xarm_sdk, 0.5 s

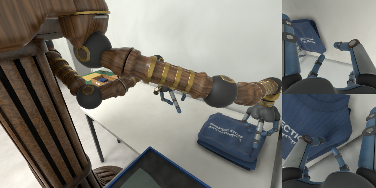R 640 -805 85, 0 -5 -100, -4 -100 5, 37, tips 0 -29 179, 143 0 160, 0 28 179, -146 0 157. L 524 -368 219, 20 -38 -90, -49 76 -43, 51, tips 0 35 179, 140 0 163, 0 -35 179, -144 0 159. Base. Camera -207 -686 694, 68 57 -47, 61 -79 -8
right.set_servo_cartesian([640.3, -805.3, 85.4, 177.1, 0.0, -2.2])
right.set_gripper_position(162)
right.move_thumb(0.0, -28.6, 178.6)
right.move_index(143.1, 0.0, 160.2)
right.move_middle(0.0, 28.3, 178.8)
right.move_ring(-146.1, 0.0, 157.4)
left.set_servo_cartesian([523.8, -367.9, 219.1, -154.8, -2.0, -147.8])
left.set_gripper_position(220)
left.move_thumb(0.0, 35.1, 178.6)
left.move_index(140.1, 0.0, 162.7)
left.move_middle(0.0, -35.1, 179.2)
left.move_ring(-144.2, 0.0, 159.3)
base.move(0.0, 0.0, 0.0)

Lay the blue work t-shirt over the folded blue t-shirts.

right.set_servo_cartesian([640.6, -805.2, 63.9, 180.0, -0.1, -2.2])
right.set_gripper_position(163)
right.move_thumb(0.0, -28.7, 178.7)
right.move_index(147.3, 0.0, 156.1)
right.move_middle(0.0, 28.6, 178.9)
right.move_ring(-145.9, 0.0, 157.6)
left.set_servo_cartesian([523.8, -368.0, 219.0, -154.8, -2.0, -147.8])
left.set_gripper_position(221)
left.move_thumb(0.0, 35.6, 178.3)
left.move_index(145.6, 0.0, 157.1)
left.move_middle(0.2, -35.0, 179.3)
left.move_ring(-146.6, 0.0, 156.9)
